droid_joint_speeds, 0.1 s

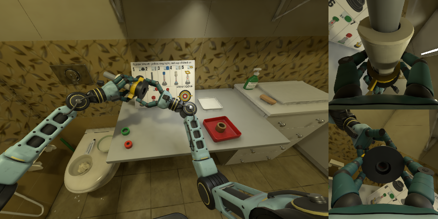R joints 22 -6 -2 97 -97 54 165, 588 -13 1044, 49 83 27, 56 -54 63, 83, tips 18 -50 131, 19 49 132, -19 49 132, -19 -49 132. L joints 57 41 -49 96 -82 29 -44, 621 39 1060, 54 -84 -10, -13 -21 97, 42, tips 19 31 131, 19 -27 130, -19 -42 130, -19 45 131. Torso joints 614. Base. Head -11 41. Camera 137 -16 1322, 73 -15 -66, -20 -98 0

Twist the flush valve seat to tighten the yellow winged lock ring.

[0.00, 0.00, 0.00, 0.00, 0.00, 0.00, 0.00, 0.39, -0.002, -0.061, 0.003, 0.000, 0.089, 0.005, 0.000, 0.101, 0.008, 0.000, -0.095, 0.005, 0.00, 0.00, 0.00, 0.00, 0.00, 0.00, 0.00, 0.76, 0.000, 0.000, 0.000, 0.000, 0.000, 0.000, 0.000, 0.000, 0.000, 0.000, 0.000, 0.000, 0.000, 0.000, 0.000, 0.00, 0.00, 0.00]
